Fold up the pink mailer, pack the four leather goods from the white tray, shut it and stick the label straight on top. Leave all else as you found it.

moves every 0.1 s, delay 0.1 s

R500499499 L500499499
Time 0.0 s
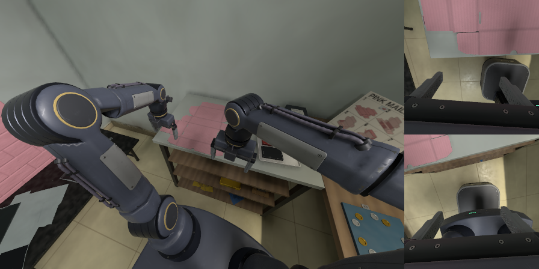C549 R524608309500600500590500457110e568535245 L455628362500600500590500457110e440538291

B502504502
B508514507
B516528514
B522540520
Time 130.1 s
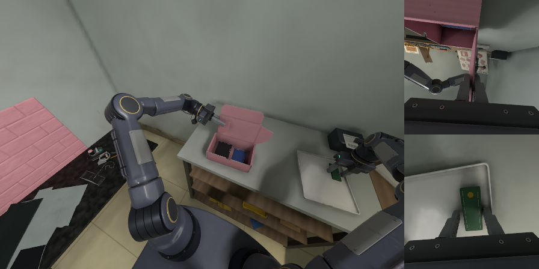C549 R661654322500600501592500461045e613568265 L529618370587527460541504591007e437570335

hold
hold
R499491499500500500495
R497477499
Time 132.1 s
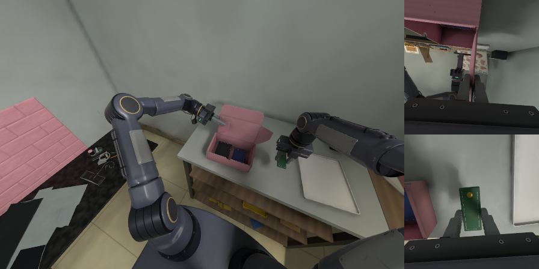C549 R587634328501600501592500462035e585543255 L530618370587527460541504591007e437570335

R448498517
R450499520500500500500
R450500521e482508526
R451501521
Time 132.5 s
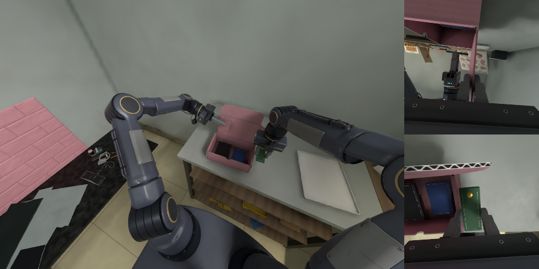C549 R568633334500600501593500463035e577544263 L530618370587527460541504591007e437570335

R460511517
R474529511
R489539505
R497537501
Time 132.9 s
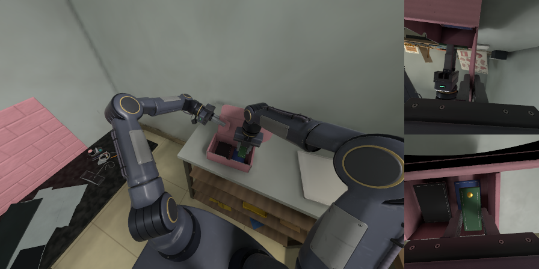C549 R549639342501600500593499462035e570548274 L530618370588527460541504591007e437570335

R500528499
R501519498
R501510499
hold
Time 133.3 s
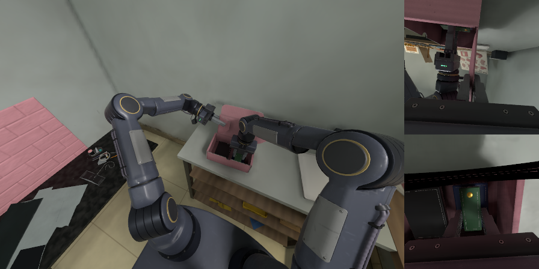C549 R548651343501600501593500463035e569552279 L530618370587527460541504591007e437570334

hold
R501501499500500500515
hold
hold
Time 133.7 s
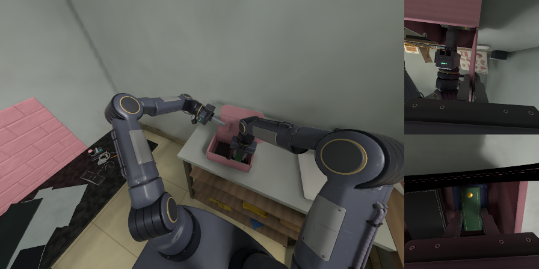C549 R548653343500600501593500463035e569552279 L530618370588527460541503591007e437570335

hold
R500496498
R500483498
R501467498
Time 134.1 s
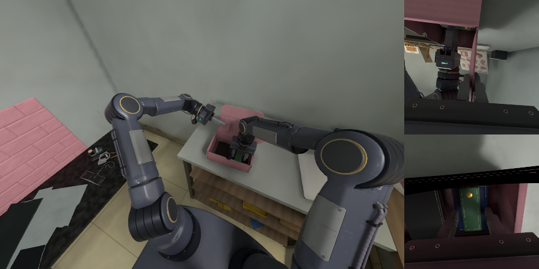C549 R548652343500600500593500463050e569552279 L530618370587527459541504591007e437570334

R504455497501501501500
R511452493501504503500
R526463486502509506500
R540479480503513510500
